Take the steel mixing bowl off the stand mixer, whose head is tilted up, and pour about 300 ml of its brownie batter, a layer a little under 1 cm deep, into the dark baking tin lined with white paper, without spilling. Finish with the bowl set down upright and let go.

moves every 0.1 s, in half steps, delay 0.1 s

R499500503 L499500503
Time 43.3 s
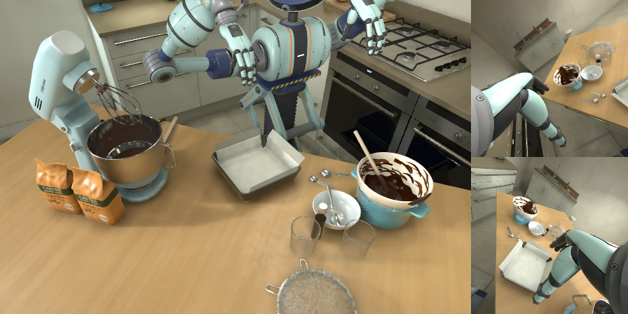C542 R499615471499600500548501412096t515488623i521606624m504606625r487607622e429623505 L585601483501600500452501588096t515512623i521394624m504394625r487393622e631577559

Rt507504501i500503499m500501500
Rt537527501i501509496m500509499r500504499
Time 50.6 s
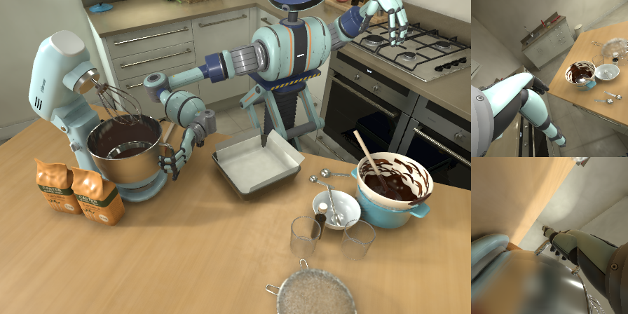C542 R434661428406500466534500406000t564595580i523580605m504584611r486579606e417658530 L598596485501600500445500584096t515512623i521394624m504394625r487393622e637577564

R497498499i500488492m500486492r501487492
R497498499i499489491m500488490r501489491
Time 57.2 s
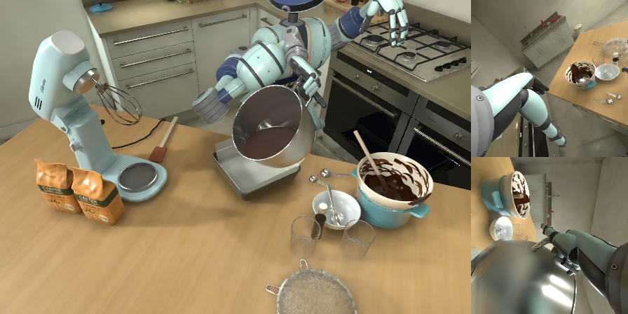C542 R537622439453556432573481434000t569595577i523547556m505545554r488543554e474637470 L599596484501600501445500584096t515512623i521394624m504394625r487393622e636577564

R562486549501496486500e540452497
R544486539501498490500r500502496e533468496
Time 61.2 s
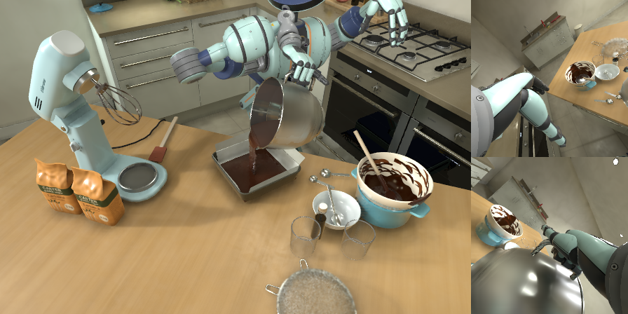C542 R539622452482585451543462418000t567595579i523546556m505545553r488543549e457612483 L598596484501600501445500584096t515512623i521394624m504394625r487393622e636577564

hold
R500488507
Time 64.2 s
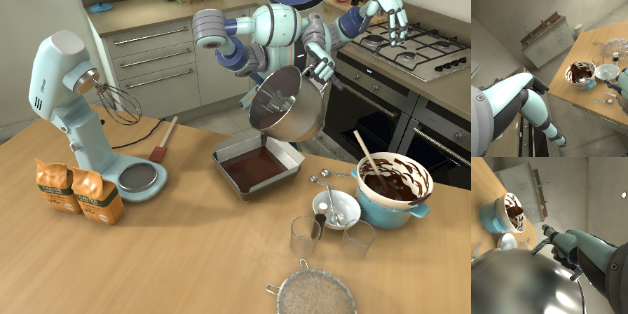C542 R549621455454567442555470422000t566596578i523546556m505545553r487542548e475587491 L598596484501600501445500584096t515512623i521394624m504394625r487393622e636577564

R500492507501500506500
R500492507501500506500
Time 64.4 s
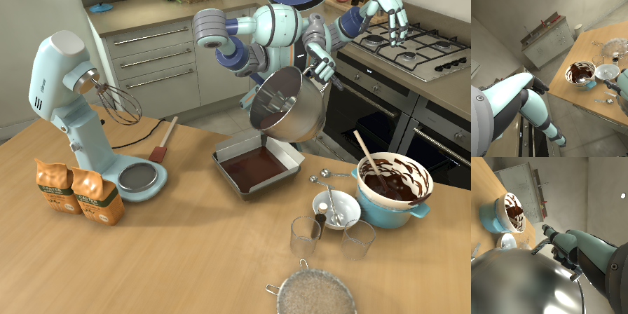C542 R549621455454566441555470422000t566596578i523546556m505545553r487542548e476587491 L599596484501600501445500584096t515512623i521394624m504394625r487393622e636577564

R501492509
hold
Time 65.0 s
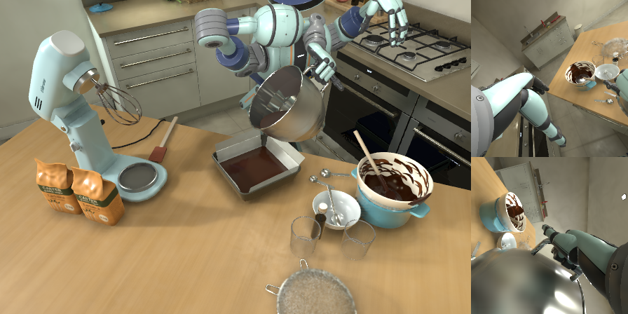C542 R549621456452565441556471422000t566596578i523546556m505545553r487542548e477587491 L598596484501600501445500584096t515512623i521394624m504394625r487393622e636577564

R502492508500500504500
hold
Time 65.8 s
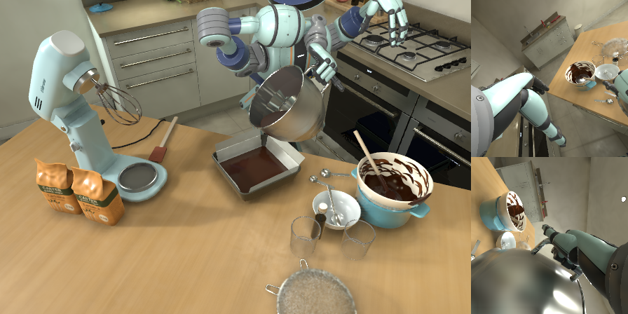C542 R549622456451564441557472423000t566596578i523546556m505545553r487542548e478586491 L598596484501600501445500584096t515512623i521394624m504394625r487393622e636577564

R502492508500500507500
R502494508498500513500
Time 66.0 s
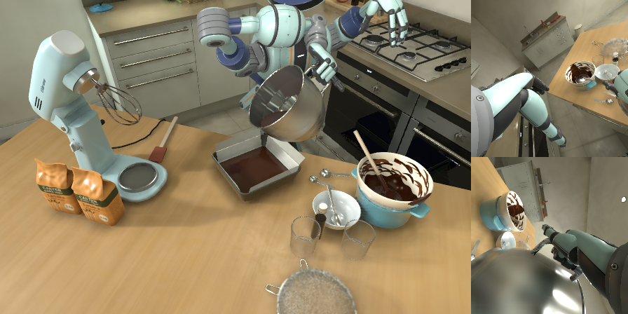C542 R550622456450563441557472423000t566596578i523546556m505545553r487542548e478586491 L598596484501600501445500584096t515512623i521394624m504394625r487393622e636577564

R502496508497500518500e528492497
R501500509494500525500e535480507
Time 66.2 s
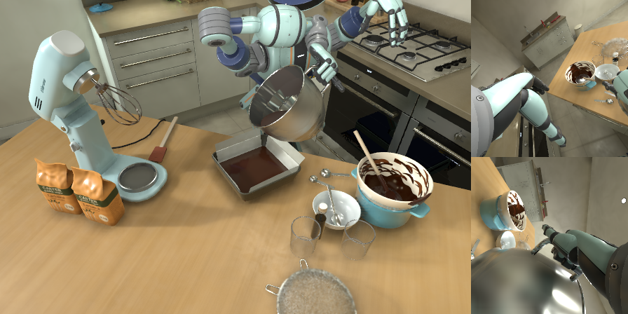C542 R550622456449562440557473423000t566596578i523546556m505545553r487542548e479586491 L598596484501600501445500584096t515512623i521394624m504394625r487393622e636577564

R500502507491500531500e542472515
R497506507490500534500
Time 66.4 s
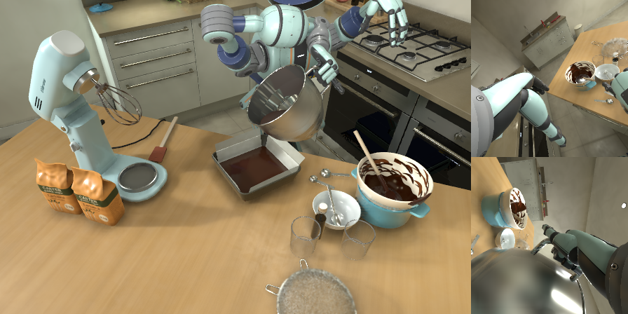C542 R550622456445557439559475423000t566596578i523546556m505545553r487542548e481583492 L598596484501600501445500584096t515512623i521394624m504394625r487393622e636577564

R494510506490500534500e542490500
R491514505491500536500e542496496
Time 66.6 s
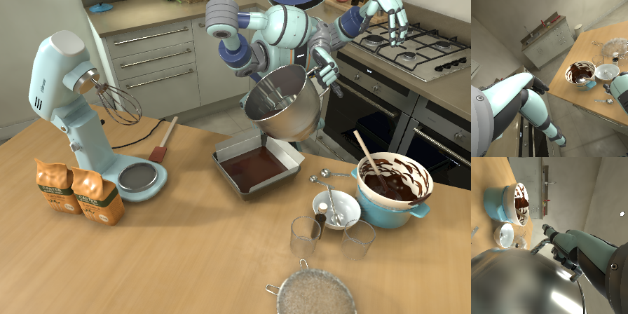C542 R549623456439548437562479424000t566597577i523546556m505545553r487542548e485581494 L598596484501600501445500584096t515512623i521394624m504394625r487393622e636577564

R489516502491500536500e541500494
R487518501492500533500e539504491
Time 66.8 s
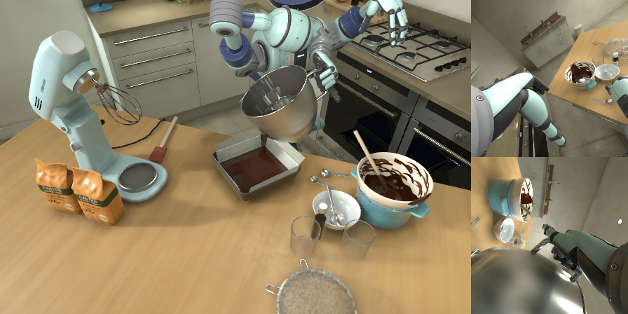C542 R548625455434538435564483425000t566597577i523546556m505545553r488542548e488580494 L598596484501600501445500584096t515512623i521394624m504394625r487393622e636577564

R485520502492500533500e535504488
R488514503495500526500e530506489
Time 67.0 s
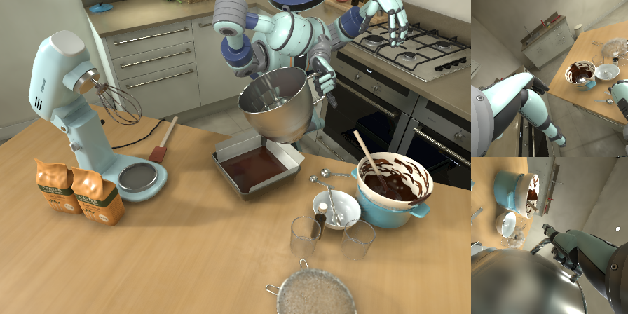C542 R547627455431529434565487425000t566597577i523547556m505545553r488542548e490579494 L598596484501600501445500584096t515512623i521394624m504394625r487393622e636577564

R490508503498500520500e524506490
R496500505499500514500e519506493
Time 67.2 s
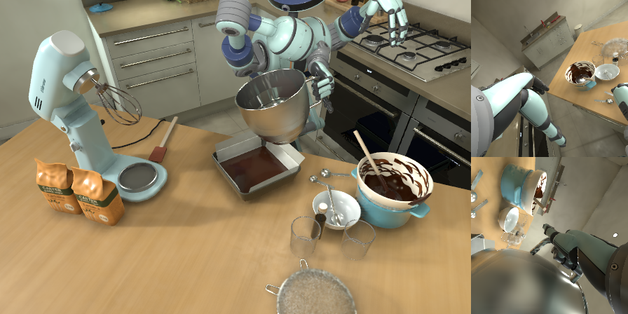C542 R545629454429522433566490426000t566597576i523546556m505545553r488542548e492579494 L598596484501600501445500584096t515512623i521394624m504394625r487393622e636577564

hold
R500494507
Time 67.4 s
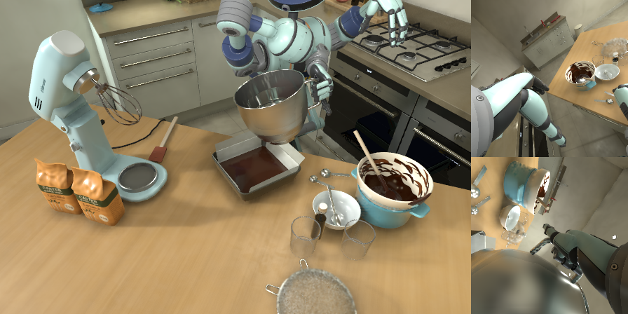C542 R545630454428519433567492426000t566598576i523547556m505545553r488542547e493579494 L598596484501600501445500584096t515512623i521394624m504394625r487393622e637577564

hold
hold
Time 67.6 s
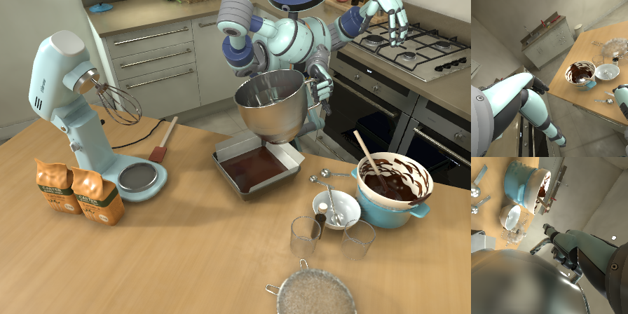C542 R545630454428518433567492426000t565598576i523547556m505545553r488542547e493580494 L599596484501600501445500584096t515512623i521394624m504394625r487393622e636577564

hold
R500494507
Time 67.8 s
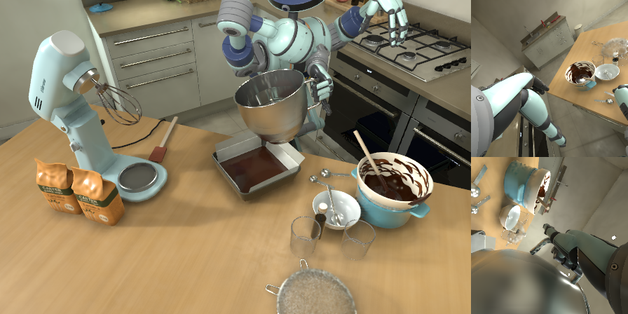C542 R545630454428519433567492426000t565598576i523547556m505545553r488542547e493580494 L598596484501600501445500584096t515512623i521394624m504394625r487393622e636577564

R501494509
hold
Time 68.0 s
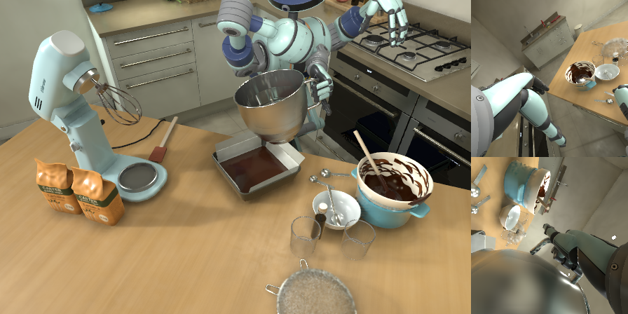C542 R545630454428519433567492426000t565598576i523547556m505545553r488542547e493580494 L598596484501600501445500584096t515512623i521394624m504394625r487393622e636577564

hold
hold
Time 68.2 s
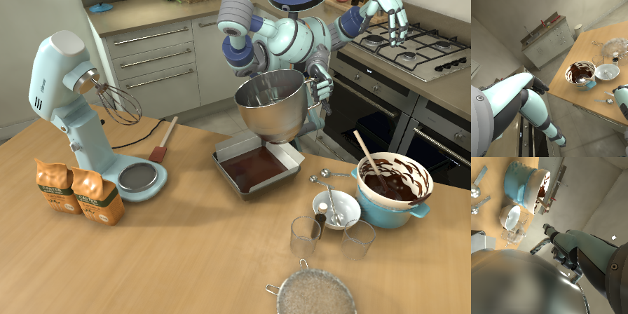C542 R545630455428519433567492426000t565598576i523547556m505545553r488542547e493579494 L598596484501600501445500584096t515512623i521394624m504394625r487393622e636577564

hold
hold
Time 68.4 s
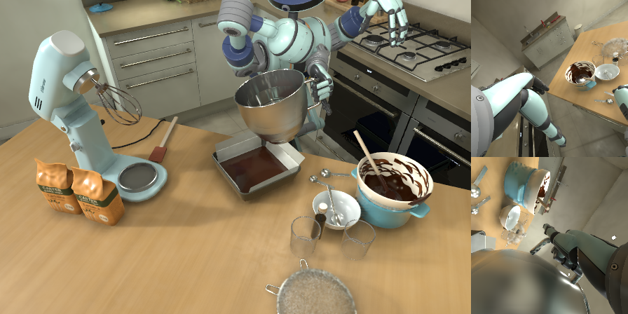C542 R545630455428519433567492426000t565598576i523547556m505545553r488542547e493579494 L598596484501600501445500584096t515512623i521394624m504394625r487393622e636577564

R500494507502500508500
hold
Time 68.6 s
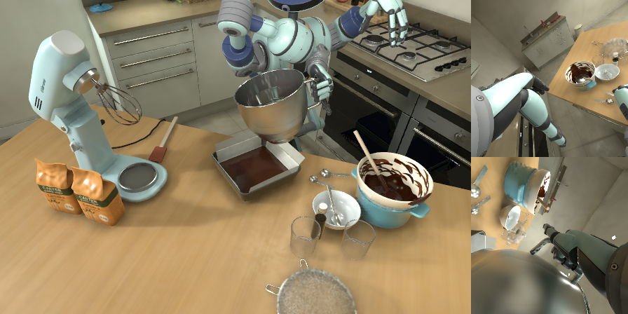C542 R545630455428519433567492426000t565598576i523547556m505545553r488542547e493579494 L598596484501600501445500584096t515512623i521394624m504394625r487393622e636577564

hold
R493494500
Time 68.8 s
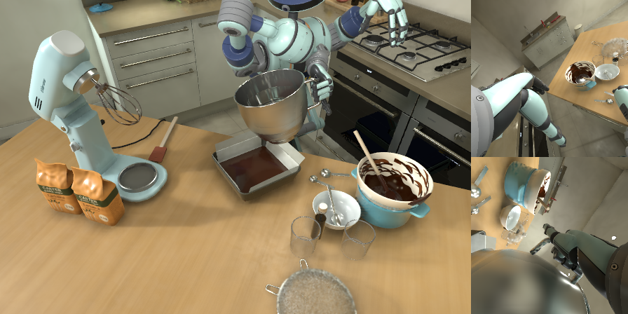C542 R545630455428518433567492426000t565598576i523547556m505545553r488542547e494579494 L598596484501600501445500584096t515512623i521394624m504394625r487393622e636577564

R487494489502500508500
R476494475503498510500
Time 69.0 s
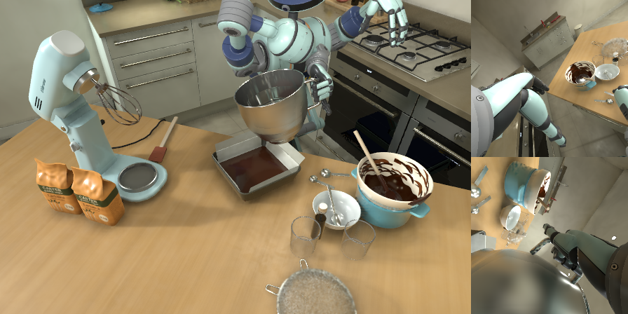C542 R545630454428518433567492426000t565598576i523547556m505545553r488542547e493580494 L599596484501600501445500584096t515512623i521394624m504394625r487393622e636577564

R466494462e461516489
R453494449504498511500e446522488
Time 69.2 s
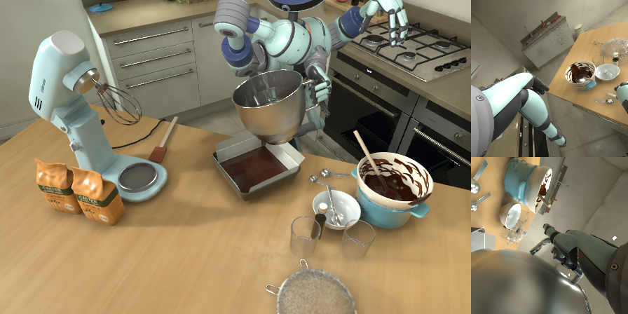C542 R542630451428518433567493426000t565598576i523547556m505545553r488542547e489581493 L599596484501600501445500584096t515512623i521394624m504394625r487393622e636577564

R444494438504496511500e431540479
R440494431506496510500e417568466
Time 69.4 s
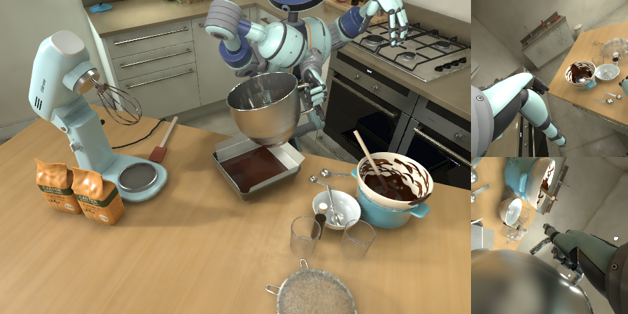C542 R538630445428518433567494426000t565598576i523547556m505545553r488542547e483583493 L598596484501600501445500584096t515512623i521394624m504394625r487393622e636577564

R437496426506496510500e412590462
R436496424506496513500e418596468
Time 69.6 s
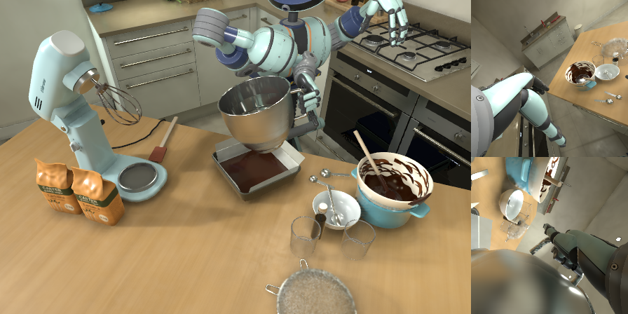C542 R531630438429518432568495427000t565598576i523547556m505545553r488542547e473589490 L598596485501600500445500584096t515512623i521394624m504394625r487393622e636577564

R437494426504496514500e429596475
R438496428504496514500e442592481
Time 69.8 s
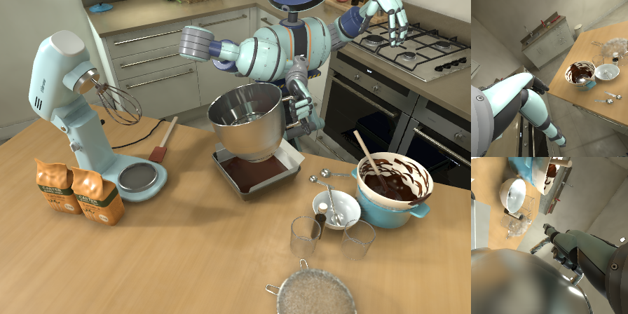C542 R524631429429518432569498428000t565598576i523547556m505545553r488541547e462600487 L598596484501600501445500584096t515512623i521394624m504394625r487393622e636577564

R437500431
R433504431503500512500e466558497
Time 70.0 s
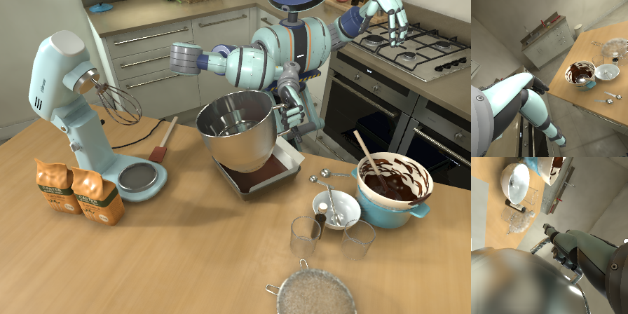C542 R518632421430518431570500428000t565598576i523547557m505545553r488542547e454610486 L598596484501600501445500584096t515512623i521394624m504394625r487393622e636577564

R431508432501502513500
R432512434500504512500
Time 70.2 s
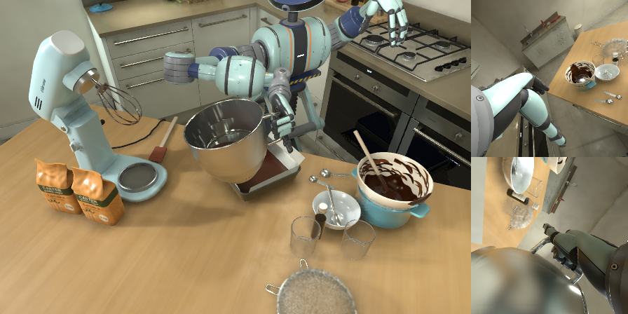C542 R510633413429518432569501428000t566598576i523547557m505545553r488542548e448617487 L598596484501600501445500584096t515512623i521394624m504394625r487393622e636577564

R434514433500504512500
R433514435500504512500
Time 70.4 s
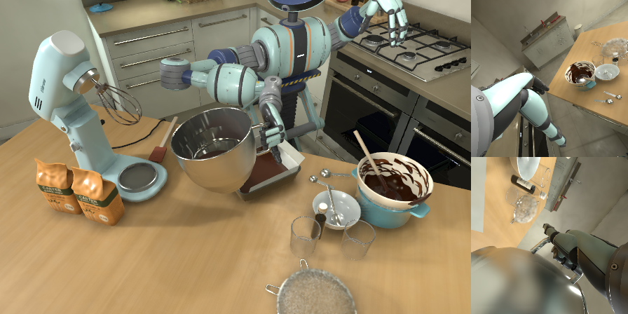C542 R502636405427517433568502427000t566598576i523547557m505545553r488542548e445622488 L598596484501600501445500584096t515512623i521394624m504394625r487393622e636577564

R433514435500504512500
R436514436500504512500
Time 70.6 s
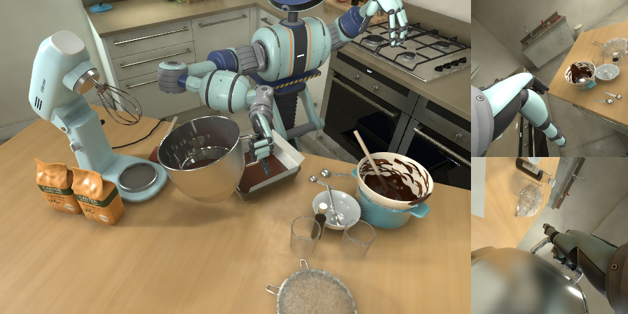C542 R495638397426516435566503425000t566598576i523547557m505545553r488542548e442625489 L598596484501600501445500584096t515512623i521394624m504394625r487393622e636577564

R437514438500504512500
R443514444502502511500
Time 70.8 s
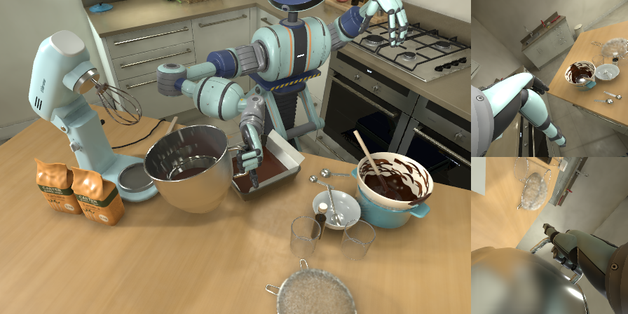C542 R487641390424514437564504423000t566598576i523547557m505545553r488542547e441628490 L598596484501600501445500584096t515512623i521394624m504394625r487393622e636577564

R444512445502502511500
R448510449502500511500
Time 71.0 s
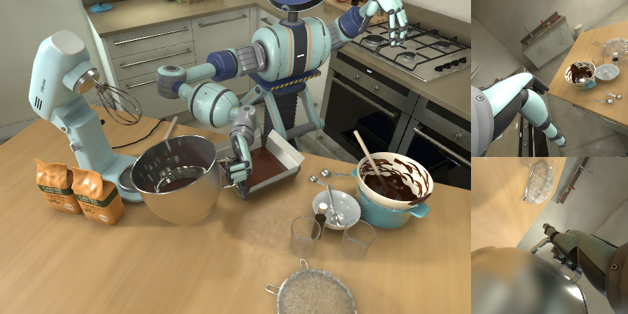C542 R480644383423514438563505422000t566598576i523547557m505545553r488542548e441629490 L598596484501600501445500584096t515512623i521394624m504394625r487393622e636577564

R453508453
R456508454502498511500
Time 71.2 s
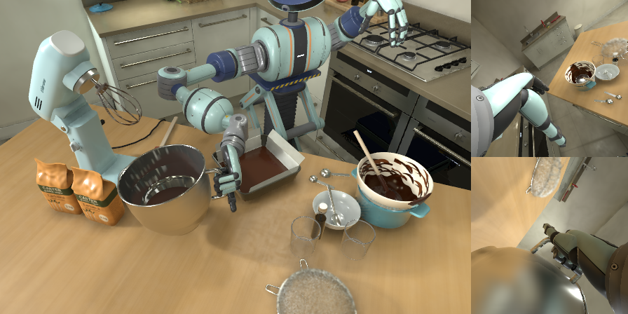C542 R474647377422513439562506422000t566598576i523547557m505545553r488542548e441630489 L598596484501600501445500584096t515512623i521394624m504394625r487393622e636577564

R456508454
R458510453502500511500
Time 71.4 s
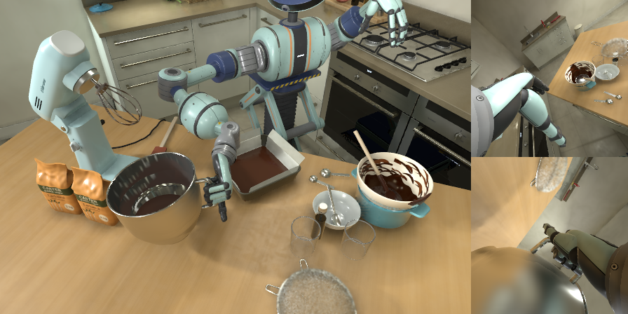C542 R468649372422512439562506422000t566598576i523547557m505545553r488542548e442631489 L598596484501600501445500584096t515512623i521394624m504394625r487393622e636577564

R456510454
R458510453502500511500
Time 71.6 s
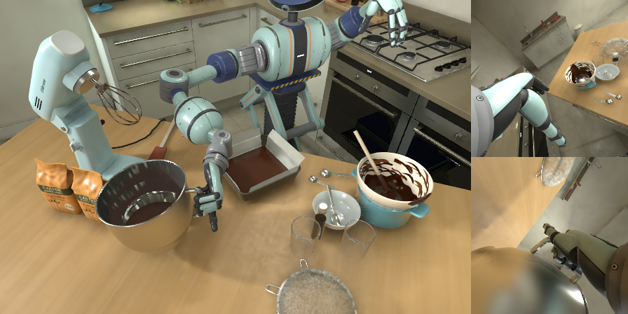C542 R462651366421511440561507421000t566598576i523547557m505545553r488542548e443632487 L598596484501600501445500584096t515512623i521394624m504394625r487393622e636577564

R460510457
R468510466502498511500
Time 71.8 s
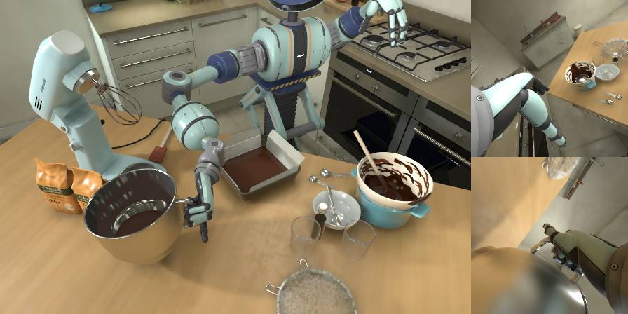C542 R457654361420511440560508421000t566598576i523547557m505545553r488542548e446633485 L598596484501600501445500584096t515512623i521394624m504394625r487393622e636577564

R477512474502498511500
R491514485501498513500
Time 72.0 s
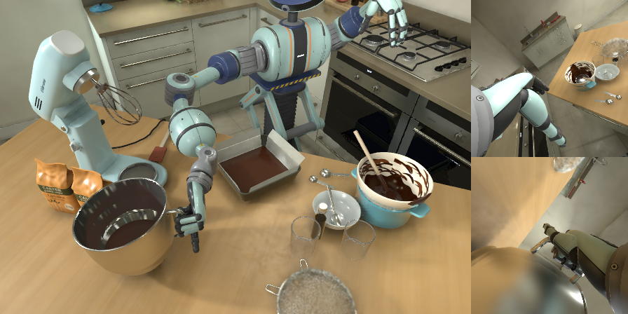C542 R452656356420510440560508421000t566598576i523547557m505545553r488542548e448633483 L598596484501600501445500584096t515512623i521394624m504394625r487393622e636577564

R500514493501498513500
R505514501501500513500
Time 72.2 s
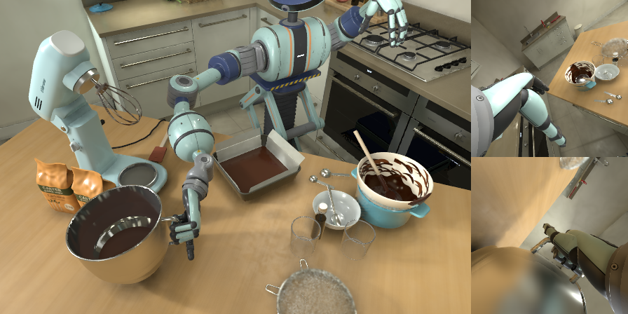C542 R450659353420508440560509421000t566598576i523547557m505545553r488542548e450635481 L598596484501600501445500584096t515512623i521394624m504394625r487393622e636577564

R509512506501500513500
R511512510501500513500
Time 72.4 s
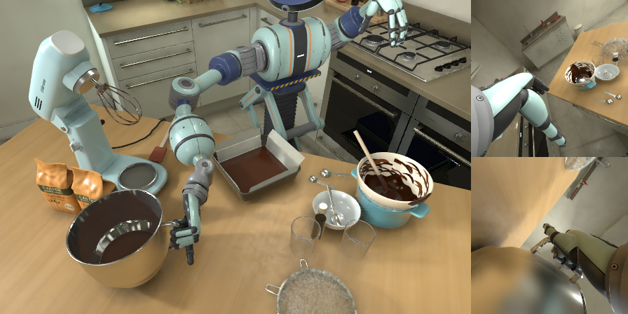C542 R450661352420506440560510421000t566598576i523547557m505545553r488542548e452636480 L598596484501600501445500584096t515512623i521394624m504394625r487393622e636577564

R509514511500502512500
R506512510499504510500
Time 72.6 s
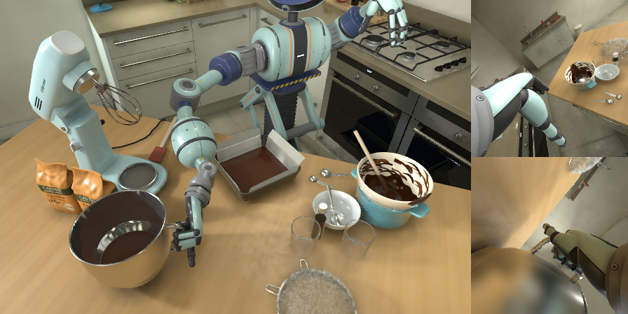C542 R451663352420504440560512421000t566597576i523547557m505545553r488542547e452637480 L598596484501600501445500584096t515512623i521394624m504394625r487393622e636577564

R502512508498504508500
R500510507
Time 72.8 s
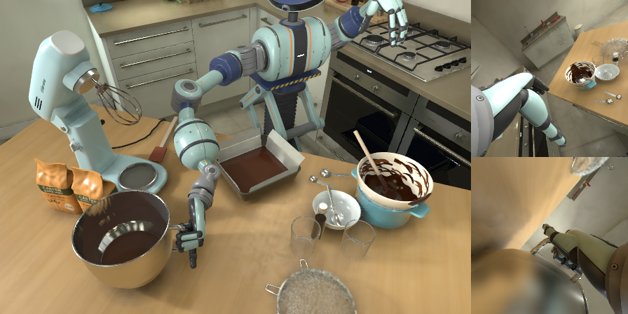C542 R452664353419502441559512420000t566597577i523547556m505545553r487542548e453638479 L598596484501600501445500584096t515512623i521394624m504394625r487393622e636577564

R498508508497502507500
R498508508
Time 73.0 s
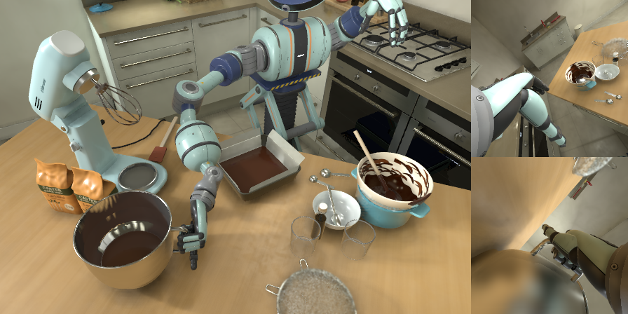C542 R453665353419501442558513419000t566596578i523547556m505545553r487542548e454638479 L599596485501600501445500584096t515512623i521394624m504394625r487393622e636577564

R497508507498502504500
hold
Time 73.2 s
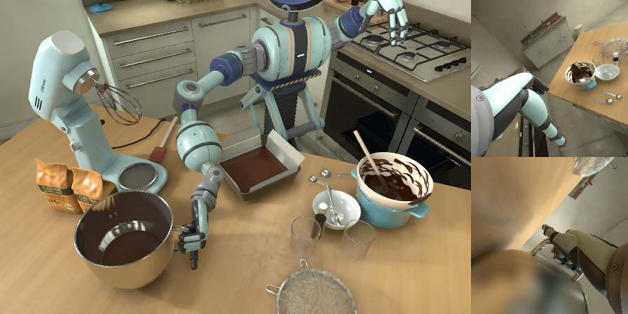C542 R453665353418500442557513419000t566596578i523547556m505545553r487542548e454638478 L599596485501600500445500584096t515512623i521394624m504394625r487393622e636577564

R494506506
hold
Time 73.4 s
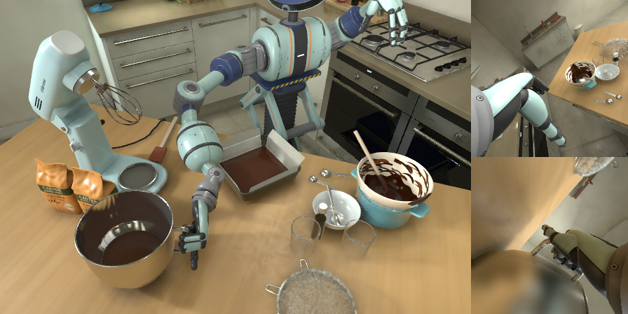C542 R453666353418500443557512419000t566596578i523547556m505545553r487542548e455638478 L599596485501600500445500584096t515512623i521394624m504394625r487393622e636577564

hold
R498494504502500508500
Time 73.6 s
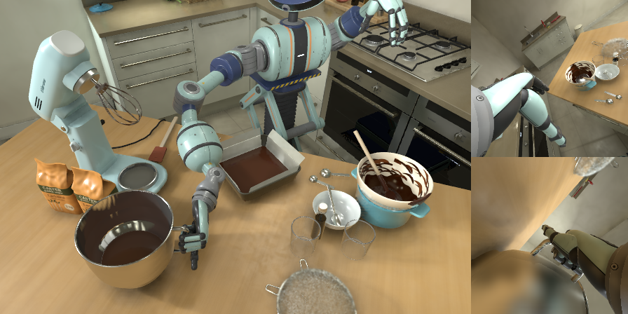C542 R453666353418500443557513419000t566596579i523547556m505545553r487542548e455638478 L599596485501600500445500584096t515512623i521394624m504394625r487393622e636577564

hold
hold
